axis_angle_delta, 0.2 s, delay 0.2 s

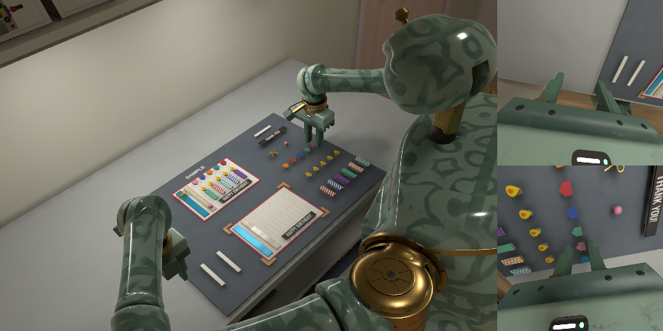R 460 -354 36, 0 0 -100, 96 -27 0, 28. L 494 270 109, 0 0 -100, -26 -96 0, 60. Base. Camera 35 591 893, 43 -60 -67, -85 -51 -8

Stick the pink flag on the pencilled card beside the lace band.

right position: 0.0 0.1 -0.8; rotation: -0.78 -0.55 0.30 0.1
left position: 0.0 0.0 0.0
base: 0.0 0.0 0.0
